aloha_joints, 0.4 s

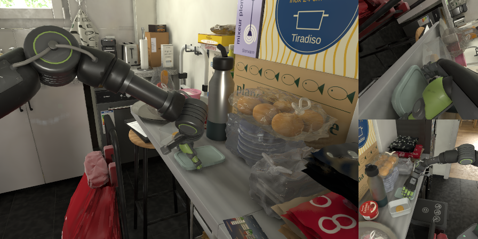R joints 121 15 -46 74 -94 60 42, 541 -427 933, 25 -26 -93, 71 71 -1, 83, tips 17 -6 111, 25 105 107, 6 107 112, -11 101 110, -29 96 92. Torso joints 777. Camera -65 -634 1320, 86 34 -38, 37 -93 0
[2.120, 0.259, -0.804, 1.293, -1.639, 1.050, 0.724, 1.00, 0.017, -0.006, 0.111, 0.025, 0.105, 0.107, 0.006, 0.107, 0.112, -0.011, 0.101, 0.110, -0.029, 0.096, 0.092, 0.777]

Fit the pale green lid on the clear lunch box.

[2.145, 0.250, -0.824, 1.302, -1.652, 1.068, 0.739, 0.97, 0.016, -0.004, 0.111, 0.025, 0.101, 0.109, 0.006, 0.104, 0.113, -0.011, 0.100, 0.111, -0.029, 0.096, 0.091, 0.777]
